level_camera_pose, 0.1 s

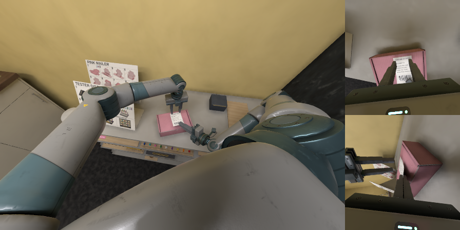R 57 685 363, -65 32 69, 12 94 -32, 0. L 21 658 449, -1 100 3, 98 0 21, 44. Base. Head -26 57. Camera 1649, 0 84 54, 100 0 0
R514671341435532569512594468000 L505664362499600503598500521044 B500500500 E500500

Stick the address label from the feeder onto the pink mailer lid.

L505667362
